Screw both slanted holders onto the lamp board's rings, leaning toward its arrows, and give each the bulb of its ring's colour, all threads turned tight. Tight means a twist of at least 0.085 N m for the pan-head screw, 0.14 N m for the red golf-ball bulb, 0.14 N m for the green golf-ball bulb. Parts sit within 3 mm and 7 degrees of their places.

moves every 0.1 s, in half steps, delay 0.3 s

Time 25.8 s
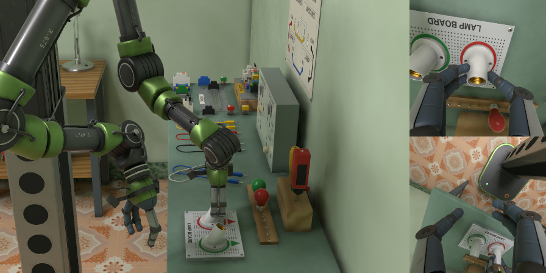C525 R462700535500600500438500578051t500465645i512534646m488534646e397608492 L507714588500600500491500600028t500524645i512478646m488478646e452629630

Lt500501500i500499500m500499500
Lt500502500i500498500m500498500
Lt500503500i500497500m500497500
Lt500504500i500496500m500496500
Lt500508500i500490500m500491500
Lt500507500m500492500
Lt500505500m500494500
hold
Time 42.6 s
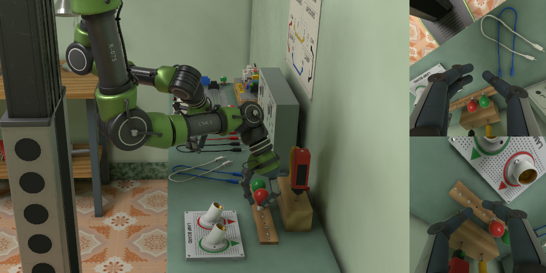C525 R539706581495600503422494562026t500483645i512516647m488537647e455632547 L493690637500600501553500585016t500517645i512484647m488484647e409628664

R503534499m500487500
Rt500502499i500499499m500499499
Rt500506497i500495498m500498498
R498498499t500499500i500501500m500495500
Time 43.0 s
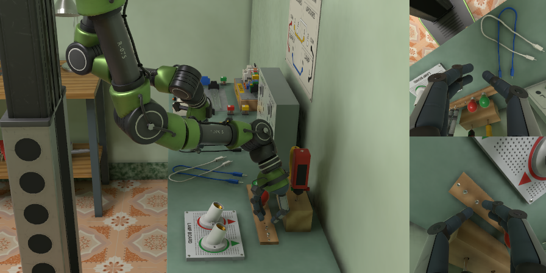C525 R543718581496600503422496562019t500483645i512516647m488523647e461630551 L493690637500600501553500585016t500517645i512484647m488484647e409628664

Rt500498501
R498500499
R498508499
R496516499
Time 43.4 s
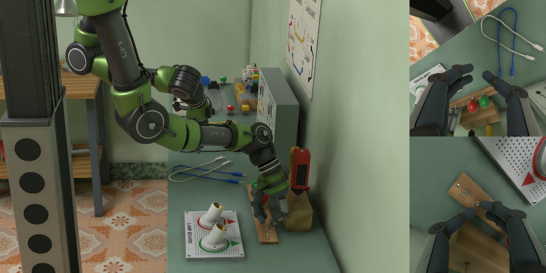C525 R543718581497600503422496562015t500484645i512515646m488518647e461630551 L493690637500600501553500585016t500517645i512484647m488484647e409628664

R496518499
R496516499
R497512501
hold
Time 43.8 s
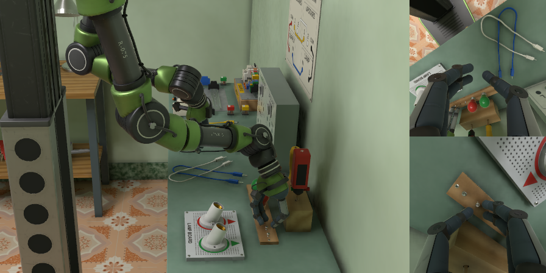C525 R543720581497600503422496562015t500483645i512516647m488516647e462630551 L493690637500600501553500585016t500517645i512484647m488484647e409628664

hold
R498502499
Rt500499500
hold
hold
